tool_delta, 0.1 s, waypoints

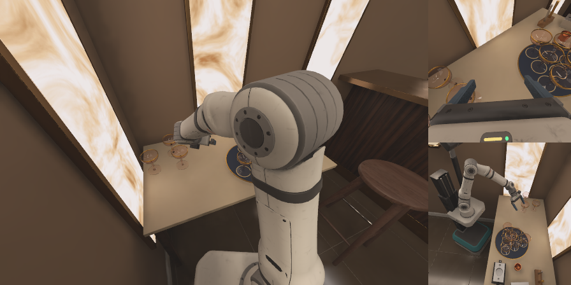R -56 456 559, 20 71 68, 96 -1 -27, 110. Base. Head 3 40. Camera 662, 0 64 77, 100 0 0

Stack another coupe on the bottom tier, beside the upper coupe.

R475450496507500494500 B500500500 E500499
